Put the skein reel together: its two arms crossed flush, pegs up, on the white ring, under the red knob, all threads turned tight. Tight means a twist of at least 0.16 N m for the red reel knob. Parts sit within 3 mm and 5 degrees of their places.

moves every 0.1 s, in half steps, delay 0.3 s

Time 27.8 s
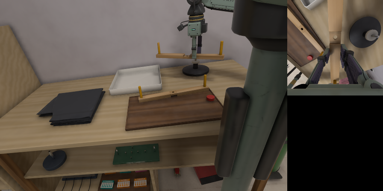C530 R556563448500600499552501585029e622525391

R524522553502518499500
R509514526504510499500
R502506509
R499500502
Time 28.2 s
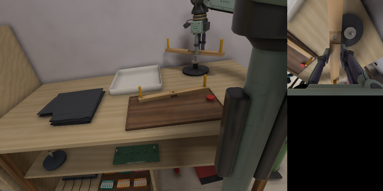C530 R566566467500600499570501572029e616528396

hold
hold
R508502507
R516506515
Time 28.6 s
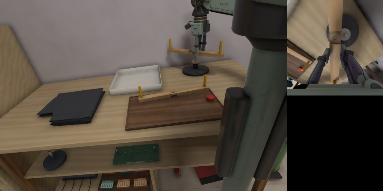C530 R567568469500600500572500570029e616528396

R524510524
R526512526
R523514521
R516514515
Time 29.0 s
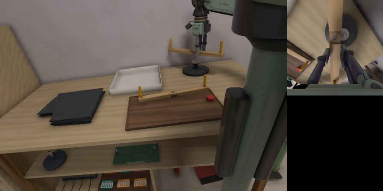C530 R568568471500600500572500570029e615528397

R508516509
R501518504
R500522500
R500522500
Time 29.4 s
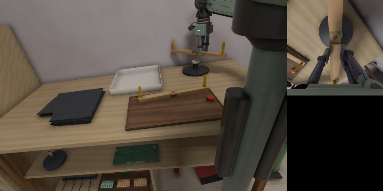C530 R573571475500600500572500570029e615530398

R500520500
R500520500
R500522500
R500520500
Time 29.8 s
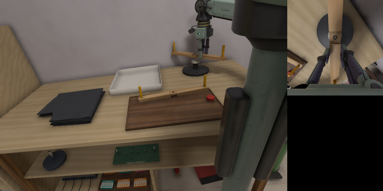C530 R573576476500600500572500570029e616532398

R500514500
R500508500
hold
hold
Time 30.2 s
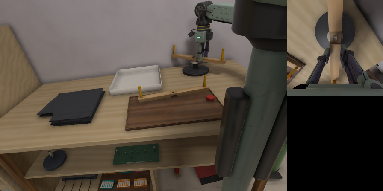C530 R573580476500600500572500570029e617534398

R500500500500500500515
hold
hold
hold
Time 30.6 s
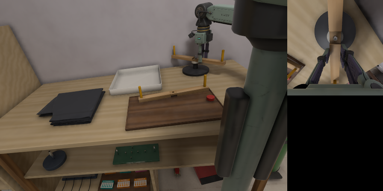C530 R573581476500600500572500570029e617535398

hold
hold
hold
hold
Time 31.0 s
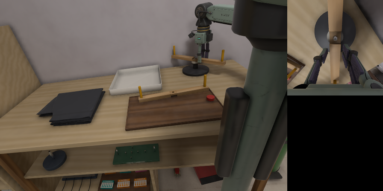C530 R573581476500600500572500570044e617535398

R497472497500496500500
R493446488500490500500
R472444461500480500500
R453464432500470500508
R441482416500464500500
R438494411498462499500
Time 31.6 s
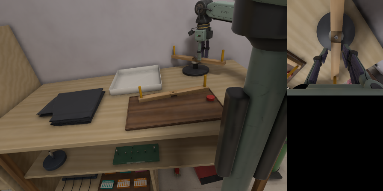C530 R573576475500600500570500572044e616532398

R435504408498462499500
R435510408498462501500
R437514409498464501500
R436516411498462501500
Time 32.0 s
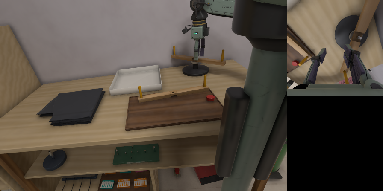C530 R562571459500600501551499586052e621529394

R436520411498462499500e495514509
R435524410498462501500
R438530413498464501500
R441534416498464501500
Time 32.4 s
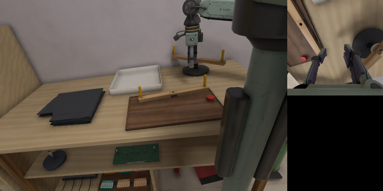C530 R549573441500600501527499596052e623529392

R453534434498468499500
R469532458500478500500
R483522478499488502500
R496508493
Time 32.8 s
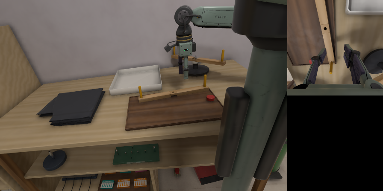C530 R536579423500600501501499600052e620532395

hold
hold
hold
hold
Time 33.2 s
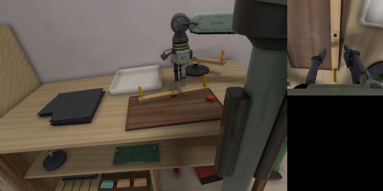C530 R532583418500600501490499599052e619534397

R500520500
R500540500
R500550500
R502546501
R500538500
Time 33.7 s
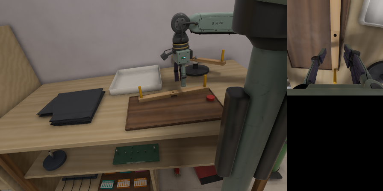C530 R532584418500600500490500600052e619535397

R500530500
R500516500
hold
hold
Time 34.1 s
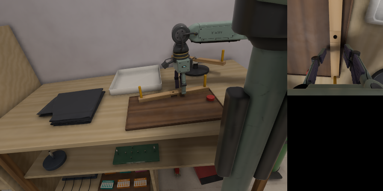C530 R532594418500600500490500600052e620539398

R500498500500500500460
R500498500500500500460
R500500500500500500460
R500500500500500500460
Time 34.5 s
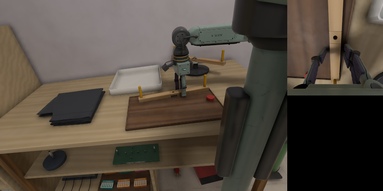C530 R532596418500600500490500600052e620540398

R500500500500500500460
hold
hold
hold
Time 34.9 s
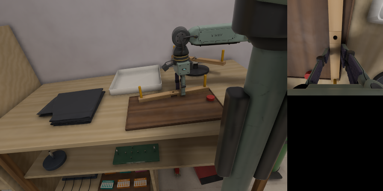C530 R532596418500600500490500600030e620540398

hold
hold
hold
hold
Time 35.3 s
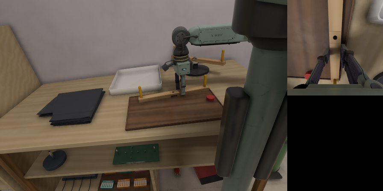C530 R532596418500600500490500600029e620540398

R501470502500496500500
R505438510500492500500
R521416529500484500500
R536416548498480499500
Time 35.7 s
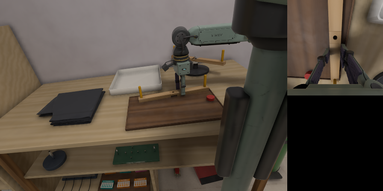C530 R532595418500600500490500600029e620540398

R547426566498478499500
R553440576500478500500e509466482
R559450584502476501500e509466482
R564458589502476499500
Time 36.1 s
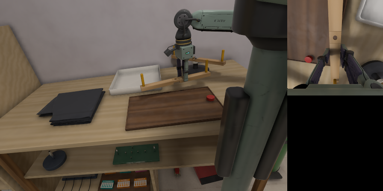C530 R537579425500600499478500598029e621535396

R562468589502476499500
R563474591502476499500
R565478592502476501500
R565482592500478500500
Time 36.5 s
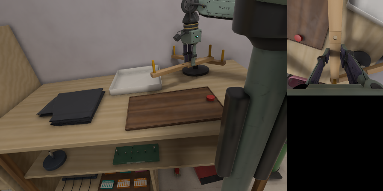C530 R549569442500600499462500593029e622530393

R566488594500478500500
R566492594502476499500
R566498594502476499500
R562504589502478499500
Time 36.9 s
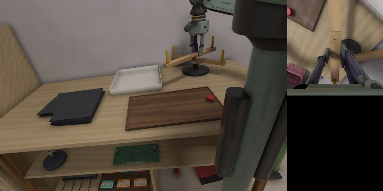C530 R563564461499600499447501585029e620530395

R552514573502482499500
R535520552502486499500
R517516526
R505508510502498499500
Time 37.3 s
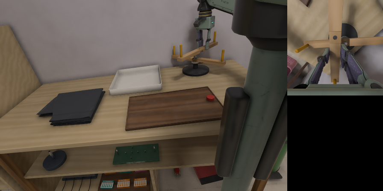C530 R576564479499600499434500575029e611531400

hold
hold
hold
hold
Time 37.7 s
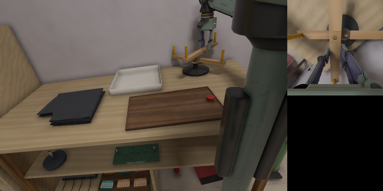C530 R580567484500600500431500572029e607532402

R490502507
R482506518
R474510526
R474512526
R477512522
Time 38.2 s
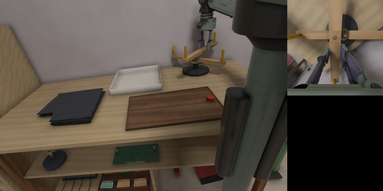C530 R579567485500600500431500572029e607532402

R485514514
R493518508
R499520504
R500520500
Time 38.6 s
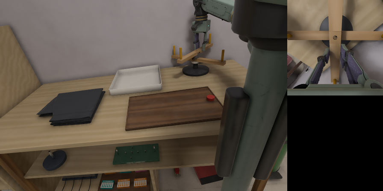C530 R574570490500600500431500572029e598533406

R500520500
R500520500
R500522500
R501522498
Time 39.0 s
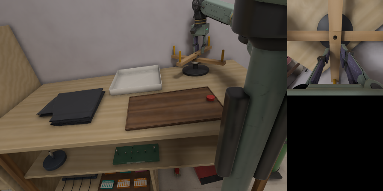C530 R573574490500600500431500572029e598535406

R501520498
R500516500
hold
R500500500
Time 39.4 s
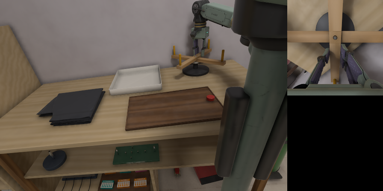C530 R574579490500600500431500572029e600537406

hold
R500500500
hold
R500500500500498500515
hold
R500500500500500500500
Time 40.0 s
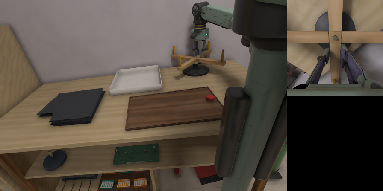C530 R574580490500600500431500572029e600538406

hold
hold
hold
hold
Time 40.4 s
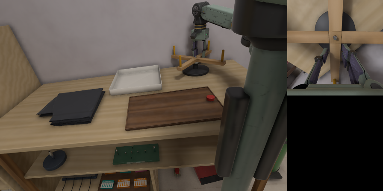C530 R574580490500600500430500572044e600538406

hold
R499472496
R496446484500502500500
R492440450500504500500
R487458415500506500512
R488476397500506500500e596478451
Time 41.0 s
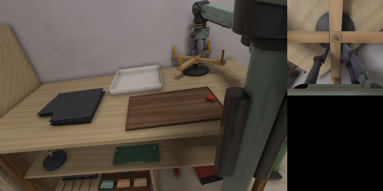C530 R573577490500600500430500572044e600538406

R484486389498506499500e585470445
R483494387498506501500
R483498387498508501500
R485502387498508501500
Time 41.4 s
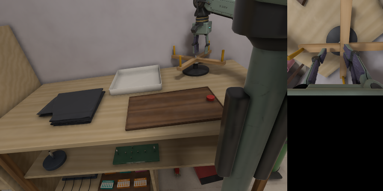C530 R571569473501600501433499574055e613532399

R484504389496506501500
R484508389496506501500
R483510387498508501500
R483512387498508501500
